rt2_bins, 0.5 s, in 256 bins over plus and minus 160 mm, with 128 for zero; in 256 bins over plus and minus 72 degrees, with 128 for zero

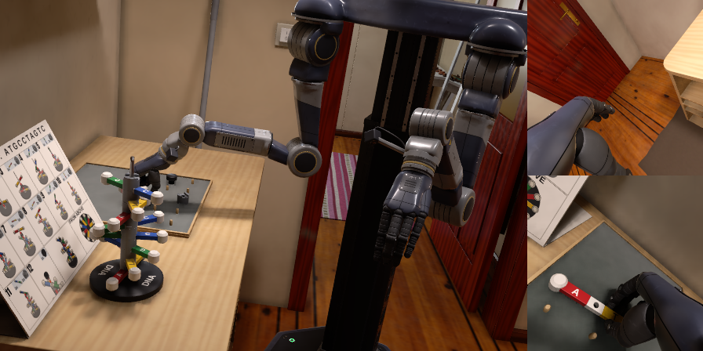R 280 -552 776, 0 0 -100, 36 -93 0, 10, tips 15 33 124, 24 58 126, 6 59 125, -10 40 62, -21 39 56. L 472 126 951, 0 0 -100, -100 0 0, 96, tips 15 12 123, 21 -106 124, 4 -106 125, -13 -107 122, -28 -104 102. Base. Camera 1460 254 1417, -87 -35 -35, -41 90 12

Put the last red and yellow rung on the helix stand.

0 134 131 159 128 128 130 255 128 128 128 128 127 128 128 127 128 128 128 126 127 128 126 128 128 128 128 128 128 0 128 128 128 128 128 128 128 128 128 128 128 128 128 128 128 128 128 128
